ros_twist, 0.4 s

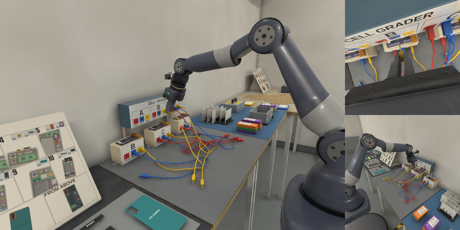R 697 -38 177, 42 1 -91, 2 -100 0, 10. Base. Camera 141 654 410, 59 -76 -28, -80 -60 -4

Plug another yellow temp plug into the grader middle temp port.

twist: {linear: {x: 0.037, y: -0.058, z: -0.013}, angular: {x: 0.01, y: -0.01, z: -0.03}}
gripper: {position: 0.000}
cmd_vel: {linear: {x: 0.000, y: 0.000}, angular: {z: 0.000}}
